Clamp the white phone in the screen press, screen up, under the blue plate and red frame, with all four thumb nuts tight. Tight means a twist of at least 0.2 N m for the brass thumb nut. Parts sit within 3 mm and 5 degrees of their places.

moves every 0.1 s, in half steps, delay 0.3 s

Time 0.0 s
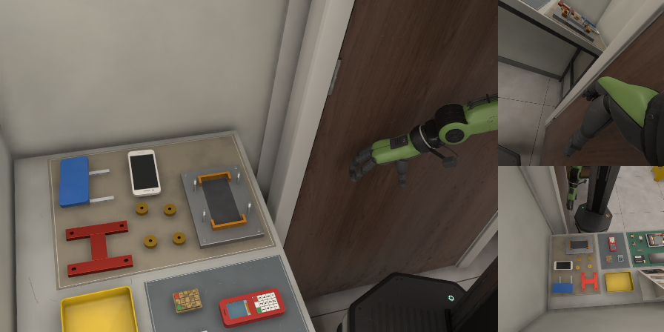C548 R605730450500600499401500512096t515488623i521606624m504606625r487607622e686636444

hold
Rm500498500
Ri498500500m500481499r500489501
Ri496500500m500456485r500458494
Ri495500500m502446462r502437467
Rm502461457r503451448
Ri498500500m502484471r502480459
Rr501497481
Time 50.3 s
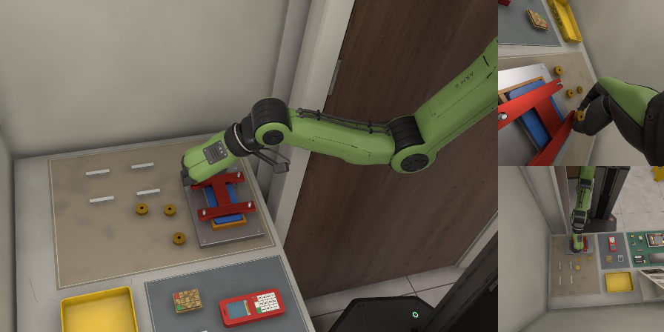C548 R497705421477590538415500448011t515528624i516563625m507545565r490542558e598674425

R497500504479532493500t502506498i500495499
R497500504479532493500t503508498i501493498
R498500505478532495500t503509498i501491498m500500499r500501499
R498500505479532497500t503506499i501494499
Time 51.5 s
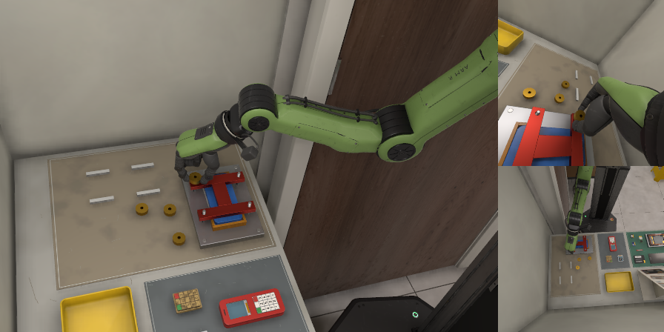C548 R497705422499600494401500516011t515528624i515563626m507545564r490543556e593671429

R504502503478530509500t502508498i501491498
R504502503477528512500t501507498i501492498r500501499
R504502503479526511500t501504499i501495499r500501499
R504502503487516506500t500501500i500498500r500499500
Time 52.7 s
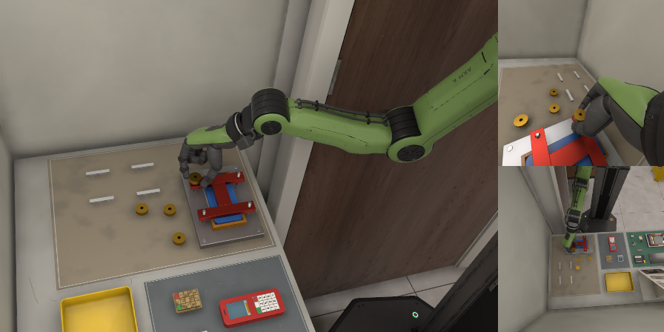C548 R497705422486596474410499545018t516523624i515568625m507545564r490542558e598673431

R500500496521470492500m500499504
R500500496521470494500m500500502
R504500494520472495500m500500502
R512498496512482496500m500500501
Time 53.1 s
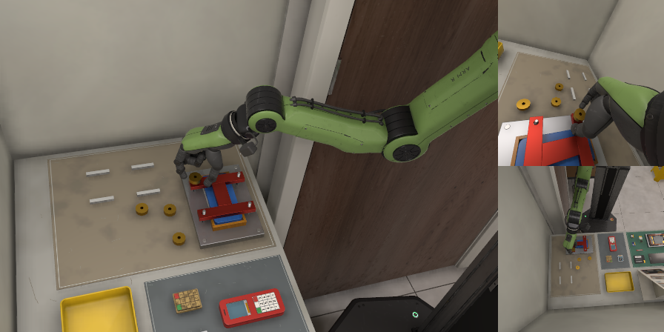C548 R497705422495599487404498526021t515522624i515573625m506544571r490540564e596672430

R521500496
R518500500502498499500
Ri500496500
Ri500493500
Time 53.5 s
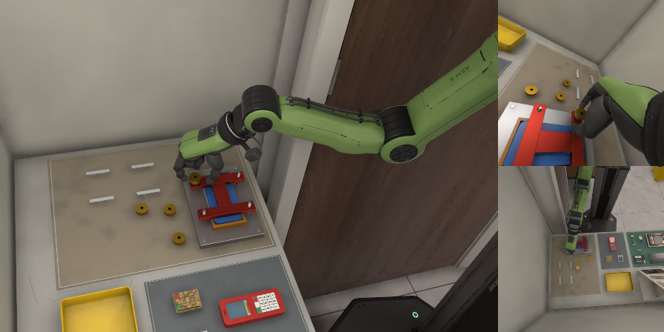C548 R499705422500600500400500508022t515522624i515574625m506543574r490540566e595672429

Ri500491499
Ri500491499
R507502510499504498500i500490499
R511502521499508498500i501489499
R518502522500508500500i501488499
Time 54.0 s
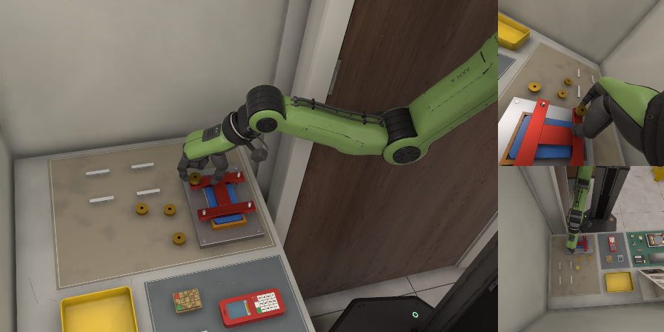C548 R500705422500600500400500507024t515522624i515578626m506543574r490540566e596672429

R522500513500506500500i501488498
R524500504i501489498
R524500495500500500500
R520500486500496500500
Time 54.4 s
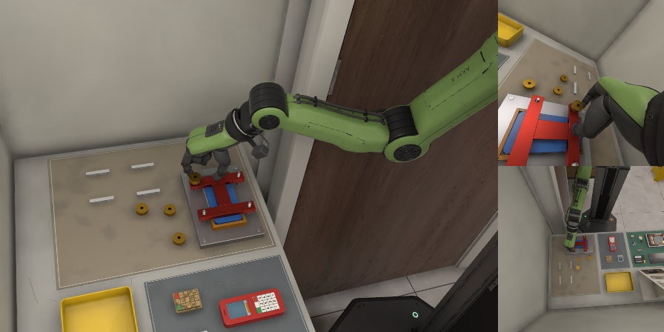C548 R502705425500600500401500511022t515522624i514574626m506543574r490540566e597673431

R513500478500494500500i501497500
R506502472500492500500i501501500
R498502470500490500500i501503501
R490502471500492500500i500505501
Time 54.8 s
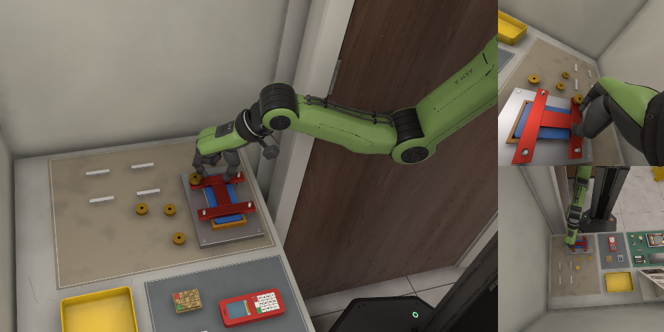C548 R506705424500600500400500510017t515522624i515564624m506543574r490540566e601674432

R483500475500494500500i500507501
R480500483499496498500i499508501
R479500495i499507501
R479500504500502500500i499503501
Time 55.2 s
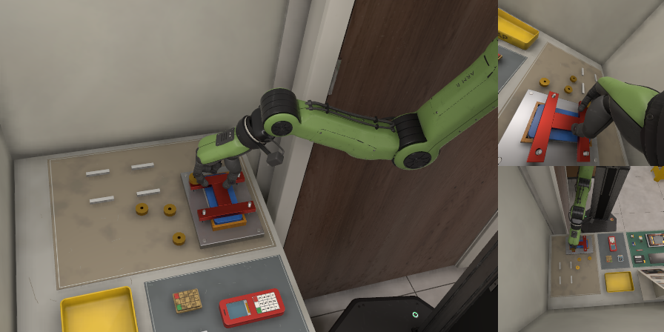C548 R506705419500600500400500504017t515522624i516566624m506543574r490540566e601675428

R481500512
R487500520500506500500t500499501
R494500528500510500500i499501500
R501500533500510500500
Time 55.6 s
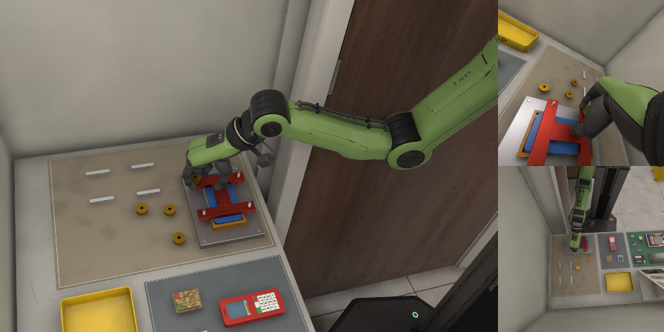C548 R502705418500600500400500503021t515522624i515572626m506543574r490540566e597673427

R510500533500510500500
R518502527500508500500i499494499
R523502515
R525500505500502500500i500492499
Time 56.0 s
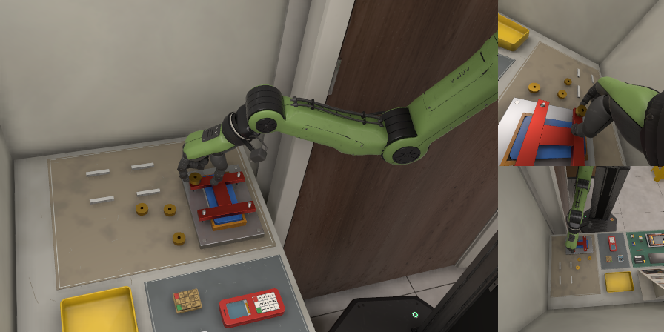C548 R500705422500600500400500508024t515521625i515577626m506543574r490540566e596672429

R523500497500500500500
R519500488500496500500i501493499
R513500478500492500500
R506500472500490500500i501497499
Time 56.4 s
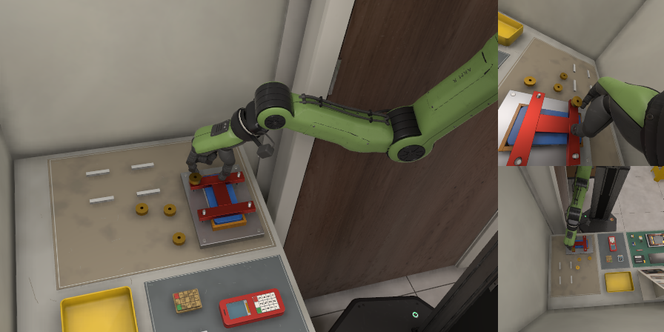C548 R505705425500600500401500512022t515521625i514574625m506543574r490540566e600674432

R499500467500490500500i501500500
R490502467499490498500
R482502473499492498500i500505501
R479502484i500507501
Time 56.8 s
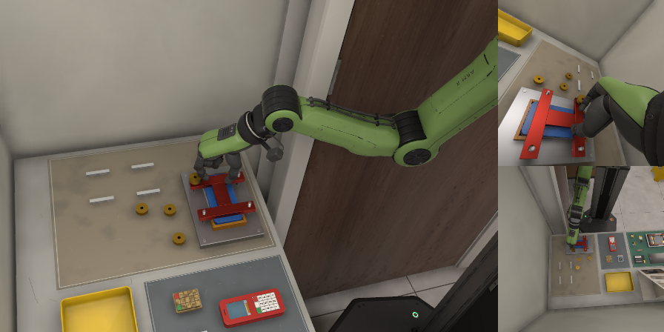C548 R507705422500600500400500507018t515521625i515566624m506543574r490540566e602675430

R479500495500498500500
R479498504i499504501
R483500511500504500500
R487500520500508500500
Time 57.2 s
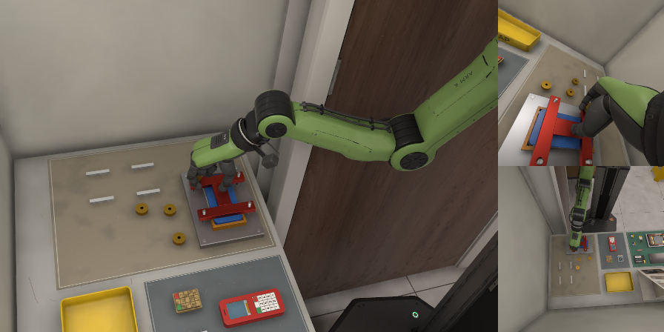C548 R504705417501600500400501503020t515521625i516570625m506543574r490540566e599674427

R493500526500508500500
R501500533500510500500
R510500533500510500500
R518502527500508500500i499495499
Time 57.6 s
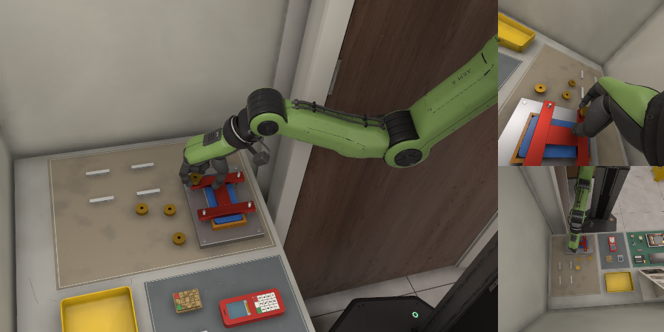C548 R500705420500600500400500506023t515521625i516575626m506543574r490540566e596672428

R523502515i499493499
R524500504i500493499
R522500496
R518500487500496500500i501494500
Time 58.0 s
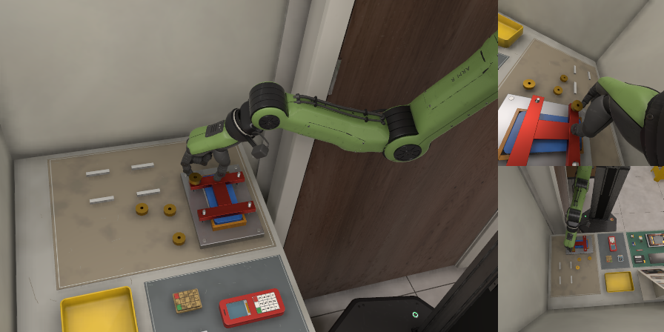C548 R502705425500600500401500511023t515521625i514576625m506543574r490540566e597673431

R514500479500492500500
R506500472500492500500i501498500
R499500467500490500500
R488500468500490500500
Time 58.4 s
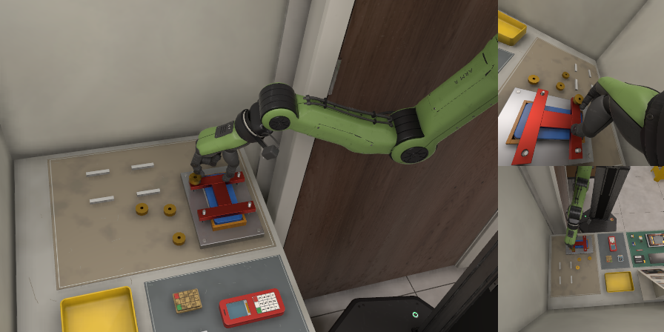C548 R506705424500600500401500510021t515521625i514571625m506543574r490540566e601674432

R482502473500492500500i500505501
R479502484500494500500i500506501
R478502495i500507501
R479500504500502500500i500502500
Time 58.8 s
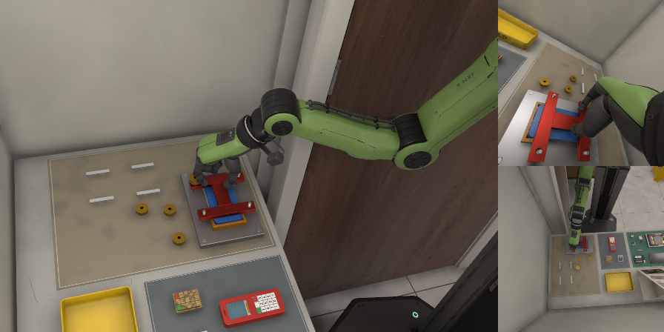C548 R506705418500600500400500503019t515521625i516567625m506543574r490540566e601675427

R482498509500504500500
R487498520500506500500i499503500
R492498529500508500500
R499500534500510500500i498502500
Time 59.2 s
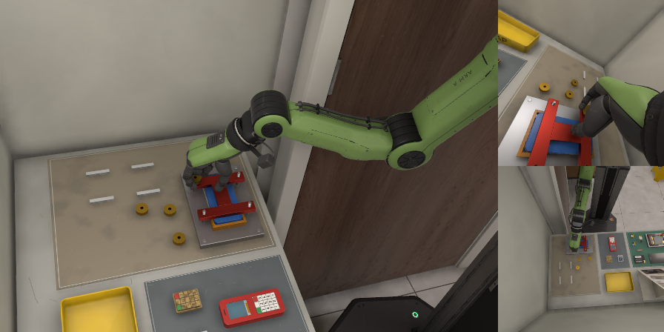C548 R502705418500600500400500503020t515521625i516570625m506543574r490540566e597673427

R508500534500510500500
R518500527500508500500
R524500517500506500500i499494499
R525500505i500493499
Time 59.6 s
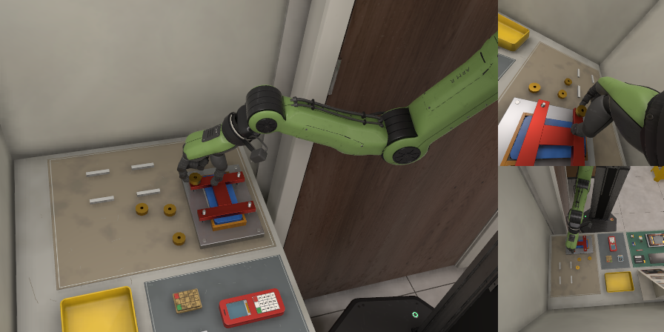C548 R500705422500600500400500508024t515521625i515578626m506543574r490540566e596672429

R521502498
R516500488500496500500i501494500
R512500479500492500500
R506500472500490500500
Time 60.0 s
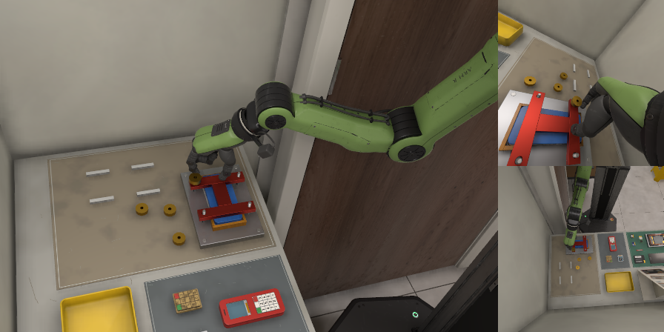C548 R505705425500600500401500512022t515521625i514573625m506543574r490540566e600674432

R499500467500490500500i501499500
R489500465500490500500
R482502473500492500500i500505501
R479502484500494500500i500506501
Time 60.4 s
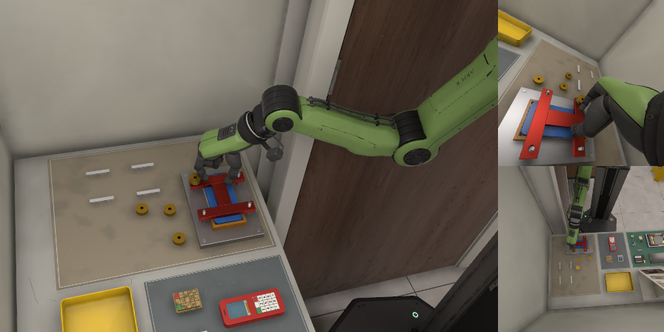C548 R507705421500600500400500507019t515521625i515566625m506543574r490540566e602675429

R479500495
R479498504500502500500i499504500
R481500512500504500500
R487502520500506500500
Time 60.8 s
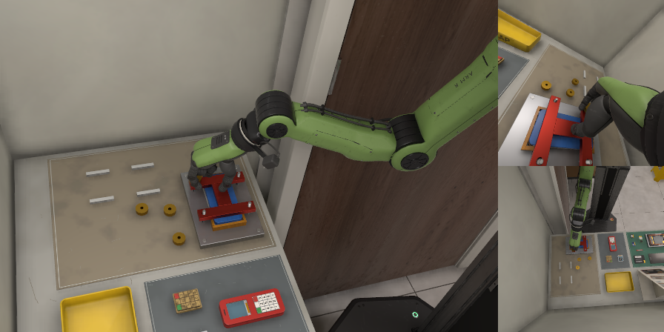C548 R503705417500600500400500502021t515521625i516571625m506543574r490540566e599674427

R495500525500508500500i499502500
R500500522
hold
Ri499496500
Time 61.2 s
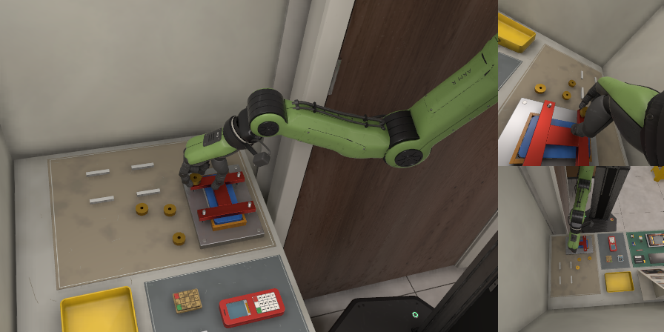C548 R500705419500600500400500505022t515521625i516573625m506543574r490540566e596673427

Ri499494500
Ri500493500
R503502505i500492499
R505502515500504500500i500491499
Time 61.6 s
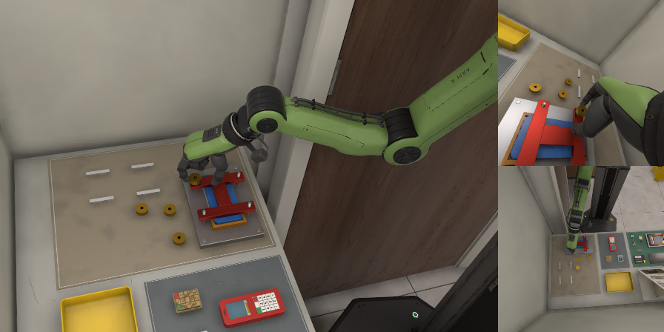C548 R500705421500600500400500507024t515521625i514578626m506543574r490540566e596672429

R512502523499508498500i500491499
R518500522499508498500i501490499
R523500515i501490498
R525500505i501490498
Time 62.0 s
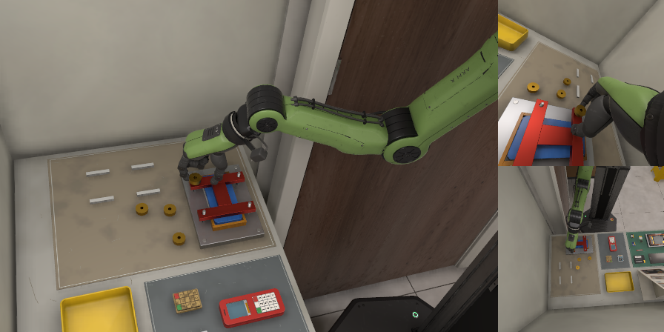C548 R500705423500600500400500510024t515521625i514576626m506543574r490540566e596672430

R525502496
R520500486500496500500i501494499
R515500477500492500500i501498500
R506500472500490500500i501500501
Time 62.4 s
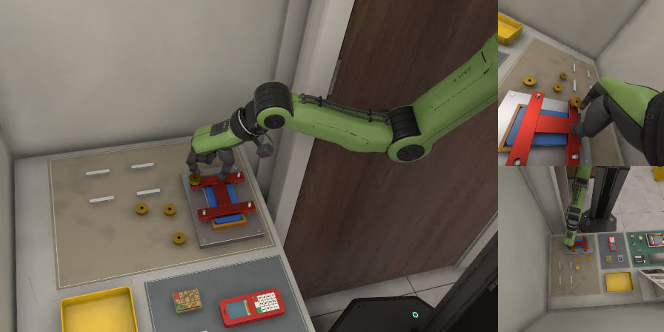C548 R505705426500600500401500512020t515521625i515568624m506543574r490540566e600674432

R500500469500490500500i501502501
R492502470500492500500i500505501
R486502476500492500500i500507501
R481500485i499506501
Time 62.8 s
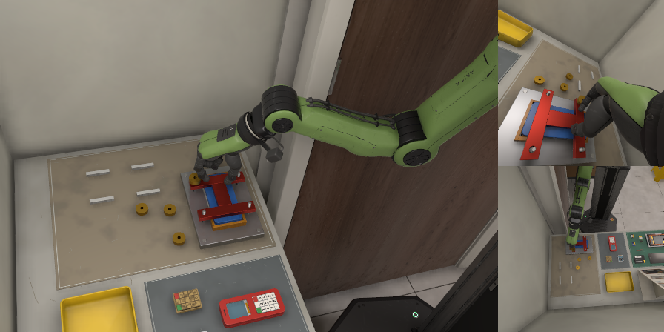C548 R507705422500600500400500507018t515521625i516565624m506543574r490540566e602675430

R479500495i499506501
R479500504499502498500i499502500
R483500511500504500500
R487500520500506500500
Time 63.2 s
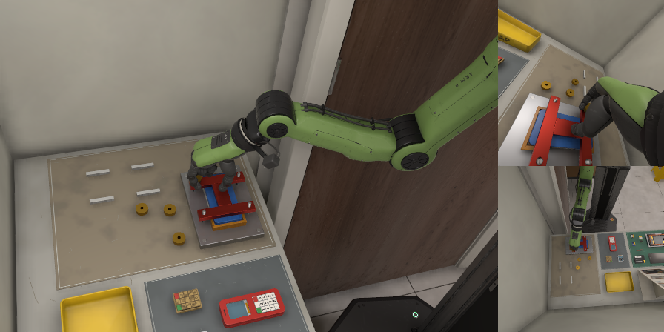C548 R504705417500600500400500502021t515521625i516572626m506543574r490540566e600674427

R494498528500508500500
R502500535500510500500
R509500536500510500500
R518500527500508500500i499495499
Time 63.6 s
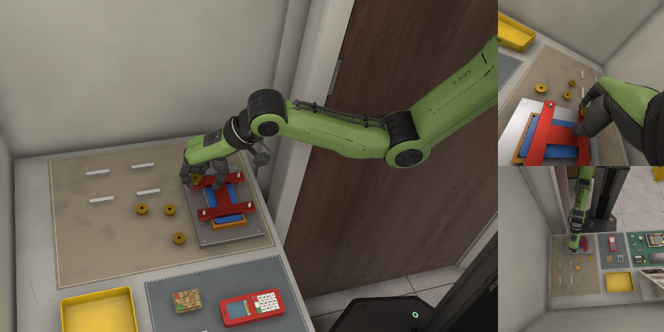C548 R500705419500600500400500505022t515521625i516573626m506543574r490540566e596673427

R523500515i499493499
R524500504i500493499
R523502497i501493500
R519500488500496500500i501493500
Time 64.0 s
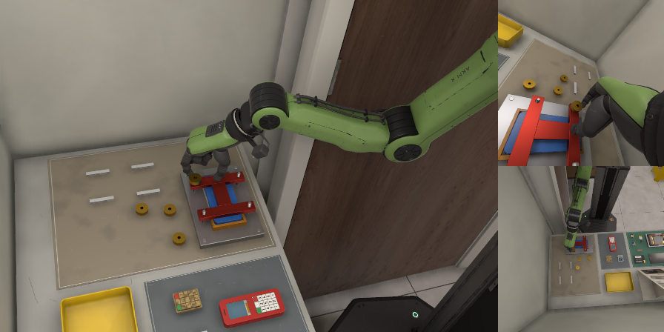C548 R502705425500600500401500511024t515521625i514576625m506543574r490540566e597673431

R513500480500494500500i501497500
R506500472500492500500
R499500467500490500500i501500500
R490500467500490500500i501503500
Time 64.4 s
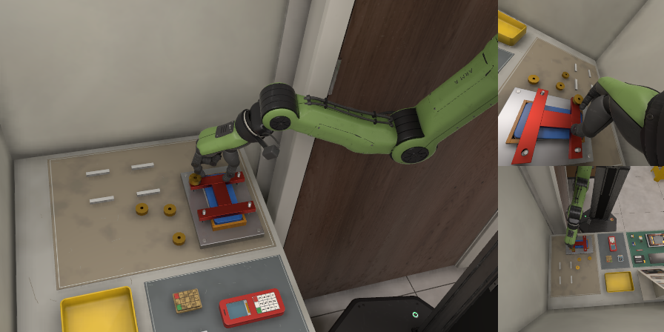C548 R507705424500600500400500510020t515521625i514570625m506543574r490540566e602675431

R482502473500492500500i500505501
R479502484500494500500i500506501
R479500495
R480498505500502500500
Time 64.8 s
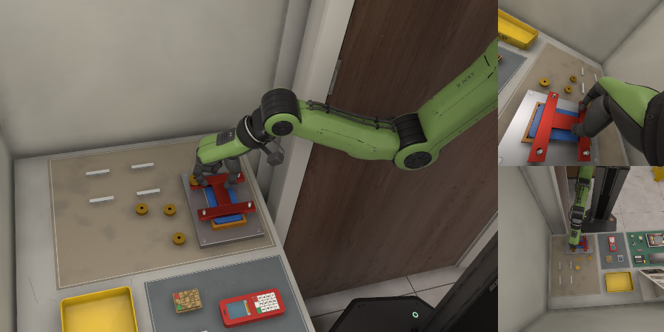C548 R506705418500600500400500503020t515521625i516569625m506543574r490540566e601675427

R481498512500504500500
R487500520500506500500i499500500
R493500526500508500500
R501500533500510500500
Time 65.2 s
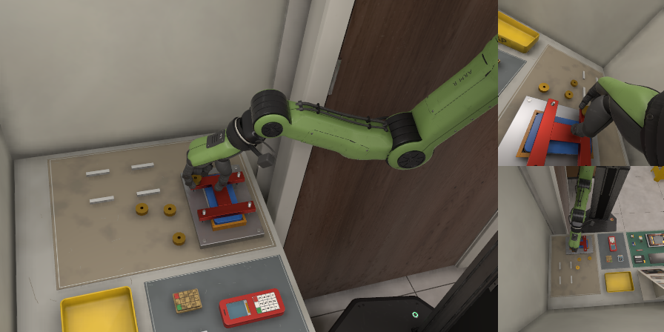C548 R501705418500600500400500504021t515521625i516571625m506543574r490540566e597673427

R510502533500510500500
R518502527500508500500i499495499
R523500515i499493499
R525500505i500492499
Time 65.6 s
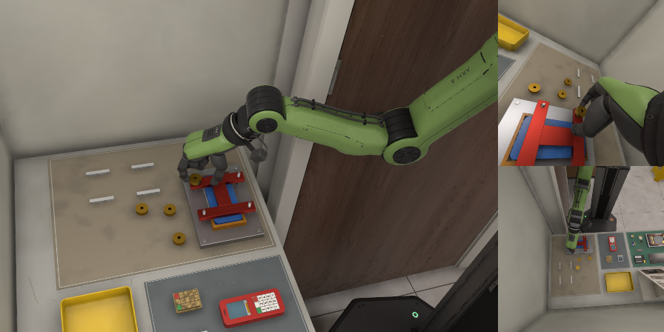C548 R500705422500600500400500509024t515521625i515577626m506543574r490540566e596672429

R523500497
R519500488499496498500i501494499
R514500479499494498500i501494499
R508500471500490500500
